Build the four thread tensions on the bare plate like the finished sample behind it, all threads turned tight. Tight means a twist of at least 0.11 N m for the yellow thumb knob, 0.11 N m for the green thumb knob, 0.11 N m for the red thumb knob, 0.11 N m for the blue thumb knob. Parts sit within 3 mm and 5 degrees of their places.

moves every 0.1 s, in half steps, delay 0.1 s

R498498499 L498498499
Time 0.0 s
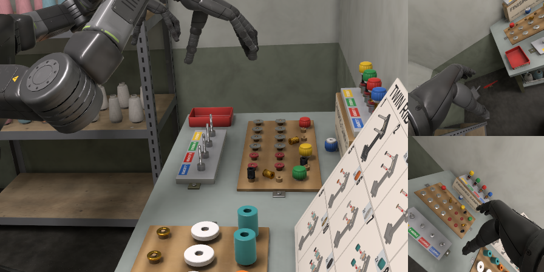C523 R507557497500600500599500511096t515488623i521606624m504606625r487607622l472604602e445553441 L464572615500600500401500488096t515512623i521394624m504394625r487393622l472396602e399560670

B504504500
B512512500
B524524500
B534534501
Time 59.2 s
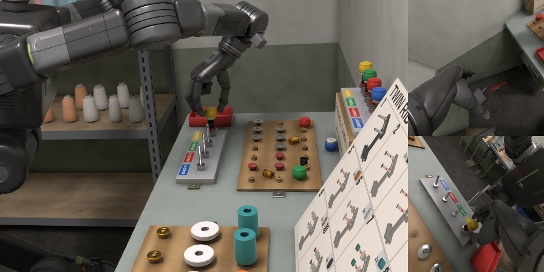C523 R500601543497600500409497459032t515523624i523571626m506571625r490540566l478540558e475539499 L484573641500600500401500488096t515512623i521394624m504394625r487393622l472396602e419560695

R498498499498374499500l501499501e491466528
R498498499500376500500e482450511
R498498499500376500500e477442500
R496496499500376500500
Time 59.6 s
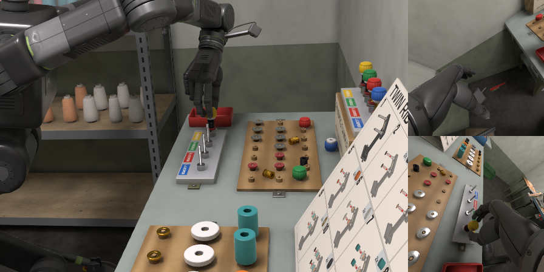C523 R500600543499600497471497404032t515523624i523571626m506571625r490540566l479539560e473531505 L484572640500600500401500488096t515512623i521394624m504394625r487393622l472396602e419560695

R495500497498376501500
R497496497500376500500
R495498497500376500500
R495498497500374500500
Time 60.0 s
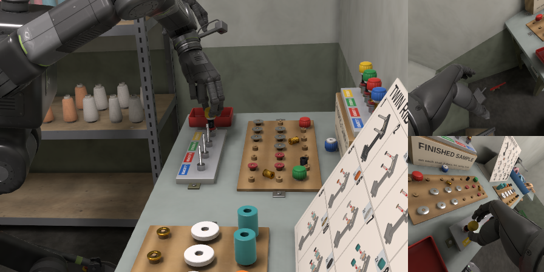C523 R500601543502600497551497414032t515523624i523571626m506571625r490540566l479539560e469523498 L484573641500600500401500488096t515512623i521394624m504394625r487393622l472396602e419560695

R497498497500374500500
R497498497500376500500
R497500497502376499500e449526375
R499500496502380499500
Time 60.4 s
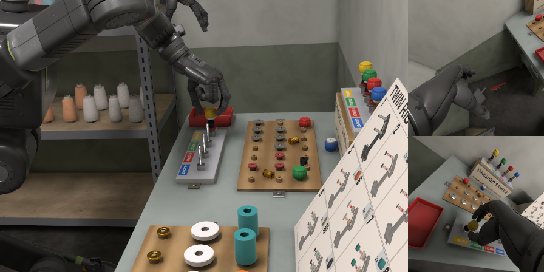C523 R499601543503600499598497479032t515523624i523571626m506571625r490540566l479539560e463523479 L484572640500600500401500488096t515512623i521394624m504394625r487393622l472396602e419560695

R500498494502390499500
R500498494500400500500
R501500496500414500500e466534441
R501498498502430499500
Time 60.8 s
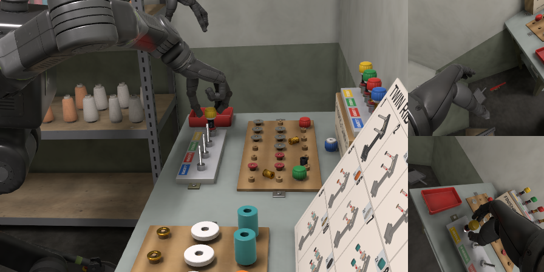C523 R499601543503600501587497549032t515523624i523571626m506571625r490540566l479539560e453530459 L484572640500600500401500488096t515512623i521394624m504394625r487393622l472396602e419560695

R501498498502460499500
hold
R498498499500498500500
R498500501
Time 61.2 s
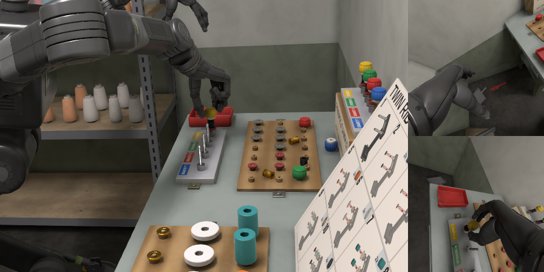C523 R500601542503600502573496569032t515523624i523571626m506571625r490540566l479539560e450533454 L484572640500600500401500488096t515512623i521394624m504394625r487393622l472396602e419560695

Rt500501500i500498500m500499500
Rt500505500i500494500m500493500
R500498500500502500500m500490500
Ri500494500m500495500
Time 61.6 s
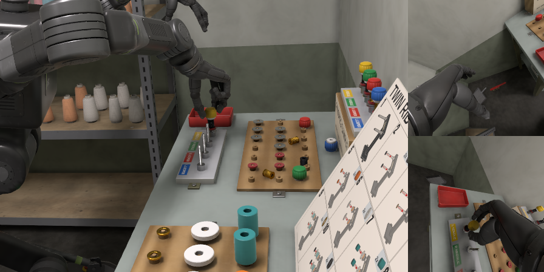C523 R500601543503600502573497569027t515526624i523567626m506568625r490540566l479539560e450533454 L484572640500600500401500488096t515512623i521394624m504394625r487393622l472396602e419560695

R498498499500504500500t500504500i500499500m500500499e502506499
R496498499500524500500t500505499i500496499m500497499e508518500
R496498499500556500500t501512497i499494498m500493498r500500497l500500498
R498498501500588500500t502512496i499492497m500491497e540512538
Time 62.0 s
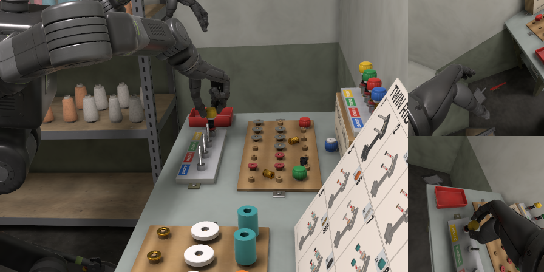C523 R500601543502600502579497561023t515528624i524566626m506566626r490540566l479539560e451534454 L484573640500600500401500488096t515512623i521394624m504394625r487393622l472396602e419560695

R498498501500610500500t502512496i499491497m500491496r500500497l501500497
R499498502500622500500t502514496i499490497m500490496r500500497l501501497
R497498503499624498500t501516495r500500497
R497498503498626499500r500500497l500500498e560472628
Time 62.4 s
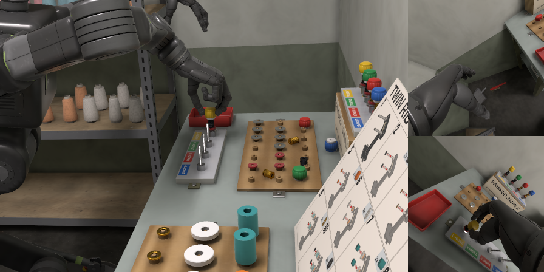C523 R500601543503600501600497493021t515529624i524564625m507565625r490540562l479540556e460534465 L484572640500600500401500488096t515512623i521394624m504394625r487393622l472396602e419559695

R499498502498626501500t502517495r500500497l500500498e548474630
R498498501498628501500l500500498e533468628
R498498501498626501500r500501497l500501498e519466613
R498496501500626500500e509470604
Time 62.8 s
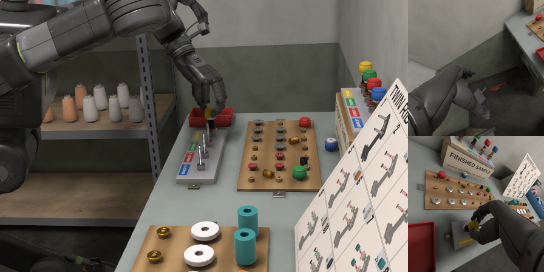C523 R500601543503600498562497422021t515529624i524564625m507565625r491540559l479540553e470530488 L484572640500600500401500488096t515512623i521394624m504394625r487393622l472396602e419559695

R500496500500628500500e510492583
R500498500500626500500r499501499l500501498
R500498500501626502500
R499498498502626501500
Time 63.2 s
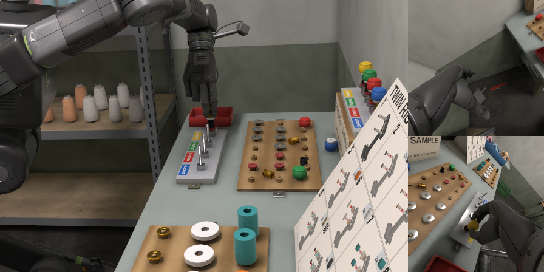C523 R500601543500600496483496401021t515529624i524564625m507565625r490541557l479541552e472528504 L484573641500600500401500488096t515512623i521394624m504394625r487393622l472396602e419560695

R499498498502626499500m499490496r500501499e512528505
R499498498500624500500
R499498498500624500500
R499498496502626499500
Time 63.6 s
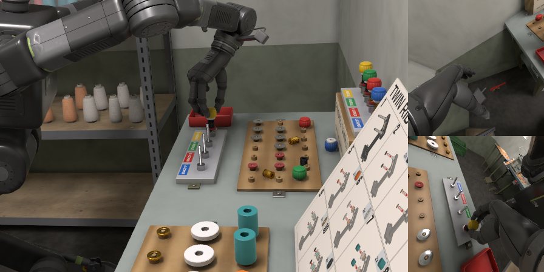C523 R500601543497600498416496446020t516529624i525565625m506564625r490542556l478541551e474533505 L484573640500600500401500488096t515512623i521394624m504394625r487393622l472396602e419560695

R499498496502626499500t501515495m500492497r500501499
R499498496500626500500t500514496m500493497
R499498496500624500500t500511497i498493498m500494498
R496498495500624500500
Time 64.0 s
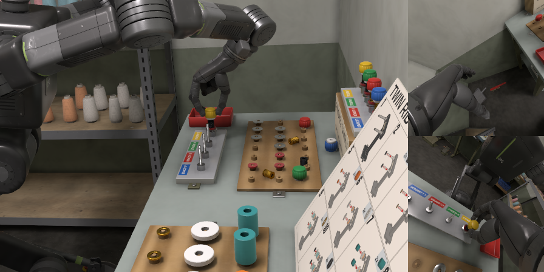C523 R500601543497600500404497527020t516529624i524564625m506564625r490543556l478541551e473536492 L484572640500600500401500488096t515512623i521394624m504394625r487393622l472396602e419560695

R496498495502626499500t500512497i498492498
R497498497502624499500t500515496m500492498
R497498497500624500500t501517495i499490497m500491497e436486402
R495498497500614500500e439498414
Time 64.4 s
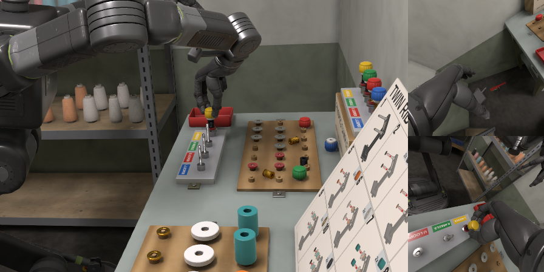C523 R500601543498600503455497589021t516529624i524565626m506564626r490543556l478541551e464533472 L484572640500600500401500488096t515512623i521394624m504394625r487393622l472396602e419560695

R495498497501604498500e444498429
R496498499501572498500m499491496
hold
R498498499500508500500
